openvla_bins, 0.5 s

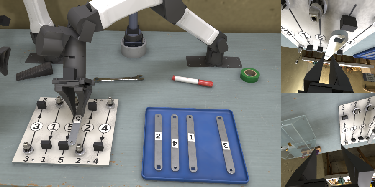R -396 -60 798, 0 90 44, 100 3 -6, 75. L -169 52 823, -1 100 -1, 100 1 -8, 19. Camera 1468, -1 -75 -66

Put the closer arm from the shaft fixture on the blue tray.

128 128 128 128 128 128 255 219 125 110 125 124 131 32
